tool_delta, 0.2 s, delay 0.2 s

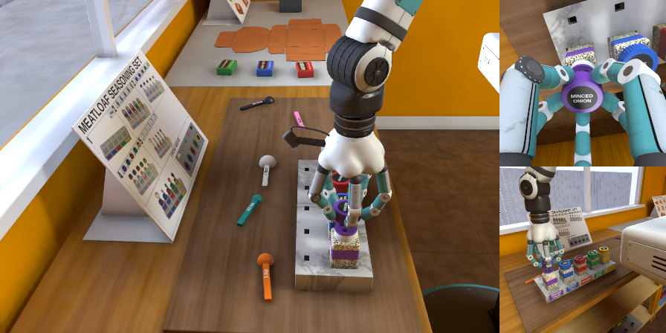R 140 502 659, 0 100 0, 96 1 28, 40, tips 0 -28 146, 27 -8 146, 16 22 145, -16 22 146, -27 -9 146. Base. Camera 660, -2 53 85, 100 4 0

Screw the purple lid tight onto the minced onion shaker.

R500500508500500501486t500511495i483505492m491489494r511485492l516505492 B500500500
